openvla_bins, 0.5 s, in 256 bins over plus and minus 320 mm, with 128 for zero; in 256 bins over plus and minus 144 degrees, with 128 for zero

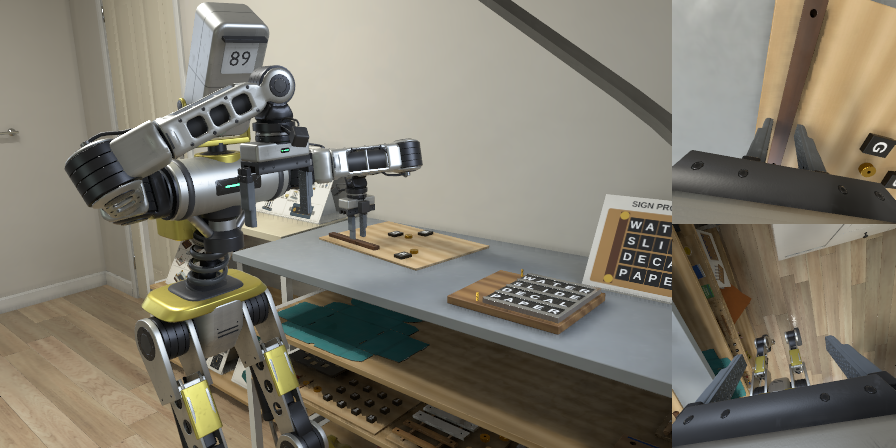R -95 -19 971, 4 97 24, -70 20 -69, 110. L 70 32 1841, 4 97 24, 80 -17 58, 31. Base. Camera 519, -4 -97 -24

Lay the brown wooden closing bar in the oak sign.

128 128 128 128 128 128 255 128 132 129 128 128 128 72 128 128 128
